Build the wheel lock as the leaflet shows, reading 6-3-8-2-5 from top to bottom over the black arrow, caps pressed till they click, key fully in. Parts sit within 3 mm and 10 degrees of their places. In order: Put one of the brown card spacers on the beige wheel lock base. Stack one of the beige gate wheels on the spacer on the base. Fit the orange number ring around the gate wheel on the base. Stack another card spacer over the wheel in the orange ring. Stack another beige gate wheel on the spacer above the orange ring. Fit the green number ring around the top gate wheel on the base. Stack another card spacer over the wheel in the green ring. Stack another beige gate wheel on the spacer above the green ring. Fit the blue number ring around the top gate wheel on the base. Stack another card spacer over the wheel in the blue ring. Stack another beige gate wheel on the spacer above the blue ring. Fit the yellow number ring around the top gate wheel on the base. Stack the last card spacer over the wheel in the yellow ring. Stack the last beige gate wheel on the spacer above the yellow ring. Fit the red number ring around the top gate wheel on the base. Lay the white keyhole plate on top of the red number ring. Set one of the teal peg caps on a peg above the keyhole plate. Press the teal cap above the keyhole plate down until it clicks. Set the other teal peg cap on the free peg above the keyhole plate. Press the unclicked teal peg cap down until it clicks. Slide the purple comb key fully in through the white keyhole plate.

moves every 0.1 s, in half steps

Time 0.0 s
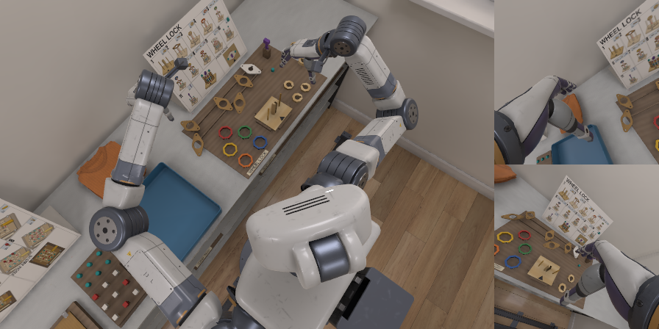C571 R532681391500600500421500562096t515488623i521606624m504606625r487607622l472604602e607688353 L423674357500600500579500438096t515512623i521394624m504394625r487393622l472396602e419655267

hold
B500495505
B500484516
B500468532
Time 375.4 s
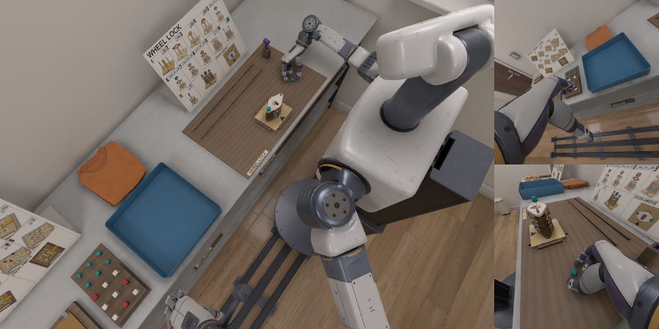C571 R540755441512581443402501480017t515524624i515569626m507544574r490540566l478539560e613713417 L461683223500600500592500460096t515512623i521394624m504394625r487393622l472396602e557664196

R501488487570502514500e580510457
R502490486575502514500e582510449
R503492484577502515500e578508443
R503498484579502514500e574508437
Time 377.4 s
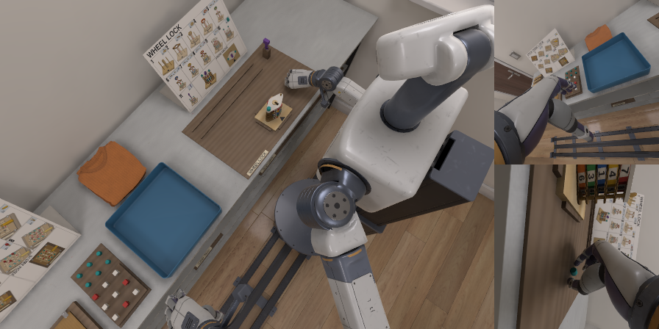C571 R541755439490571570401500485017t515525625i515569626m507544574r490540566l478539560e634724362 L461683222500600500592500460096t515512623i521394624m504394625r487393622l472396602e557664196

Rt500507500i500492500
Rt500504500i500494500
Rt501507498i501493498m500500498r500501498l501500498
Rt501506499i501495499m500500497r500500497
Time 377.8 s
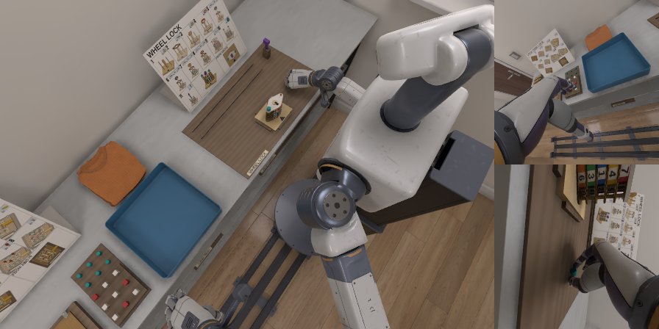C571 R541755439490571570401500485007t515531624i516562625m507544573r490540565l479540559e634724362 L461683223500600500592500460096t515512623i521394624m504394625r487393622l472396602e557664196

Rm500500497r500500497l500500497
Ri500498500m500500497r500500497
Ri500498499m500500497l500500498
Rt500503499i500497499r500501498
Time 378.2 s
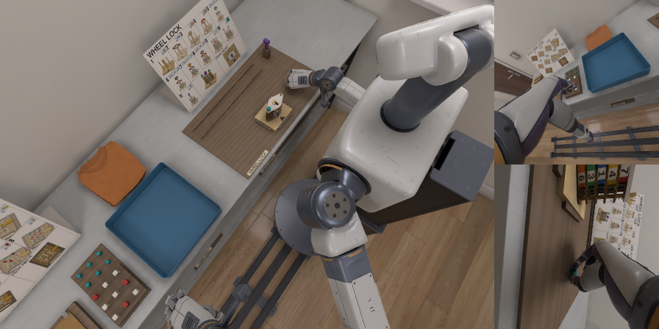C571 R541755439490571570401500485005t515533624i516561625m507544569r490540562l479540556e634724362 L461683223500600500592500460096t515512623i521394624m504394625r487393622l472396602e557664196

hold
hold
R500498500
R500496500
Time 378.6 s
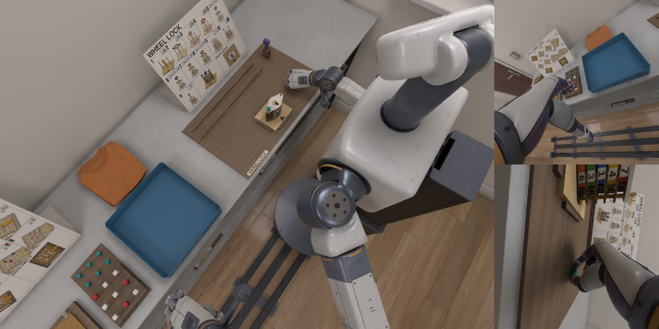C571 R541755439490571570401500485004t515533624i516561625m507544569r490541561l479540556e634724362 L461683223500600500592500460096t515512623i521394624m504394625r487393622l472396602e557664196

R499494502496500498500
R499498502490500498500
R498496504477500497500
R498492505461500494500
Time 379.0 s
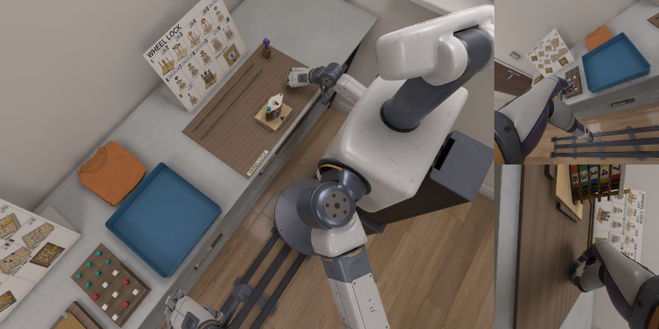C571 R541755439491577563401501485004t515533624i516561625m507544569r490541561l479540556e633725364 L461683222500600500592500460096t515512623i521394624m504394625r487393622l472396602e557664196

R498484510448498490500
R497482512438498488500
R497482512431498487500
R497484512429500488500t500503499i500497499m500500499l500501499
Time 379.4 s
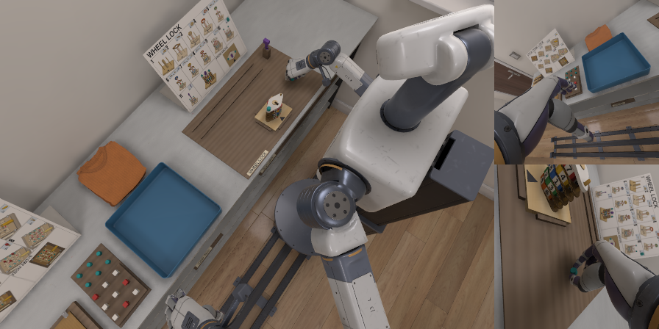C571 R540752439497596528401502483004t515533624i516561625m507544569r490541561l479540555e627726381 L461683223500600500592500460096t515512623i521394624m504394625r487393622l472396602e557664196

R497488512429498488500t501504499i501496499m500500498r500501499
R498492514427498487500t501505499i501495499r500501498l500501498
R498498514430498486500m500500498
R498502514430500486500t500505499m500500498r499501498l500500498
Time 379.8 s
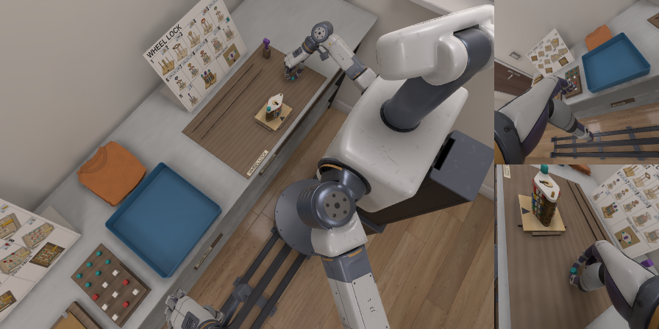C571 R540751440505598482402502481004t515534624i516560625m507544566r490542559l478541553e616724398 L461683223500600500592500460096t515512623i521394624m504394625r487393622l472396602e557664196

R497508512430500486500
R495510511429498488500t500506499i500495499e458466575
R496512509433498488500m500500499r500500499e473456580
R498514510441498489500i501494498e482452575
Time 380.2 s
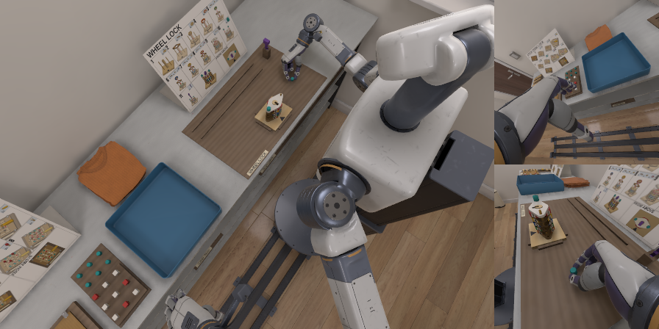C571 R540752440513580441402501480003t515534624i515560625m507544565r490542558l478541552e608718411 L461683223500600500592500460096t515512623i521394624m504394625r487393622l472396602e557664196

R499514506454500490500e478464554
R500512504468500494500t501506498i501493498e482476536
R501506503482502496500e488488517
Ri501494499
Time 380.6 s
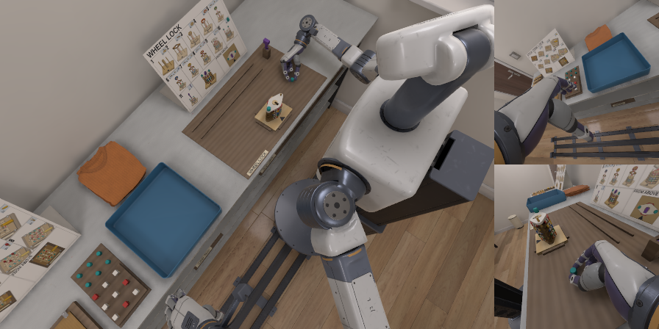C571 R540754440516566427402501480003t515534624i516560625m507544565r490542558l478541552e604713419 L461683223500600500592500460096t515512623i521394624m504394625r487393622l472396602e557664196

R500500500t501504499i501496499m499500501r500500501l501500501
Rm499500502
Rr500499502l501500502
Rm500500502
hold
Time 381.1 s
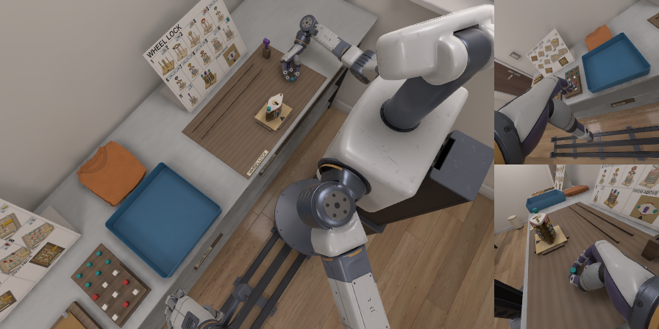C571 R540754440515566427402501480004t515534624i516560625m506544567r490541560l479541554e604712419 L461683223500600500592500460096t515512623i521394624m504394625r487393622l472396602e557664196

hold
R500504500
R500506500
R500508500
hold
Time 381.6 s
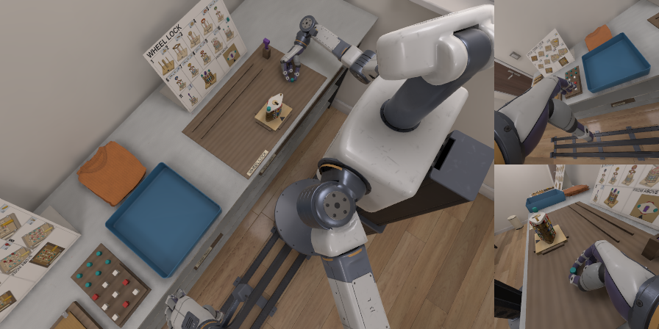C571 R540755440515566427402501480004t515534624i516560625m506544567r490541560l479541554e604712419 L461683223500600500592500460096t515512623i521394624m504394625r487393622l472396602e557664196

R500504500
R500504500
R500504500
R500504500
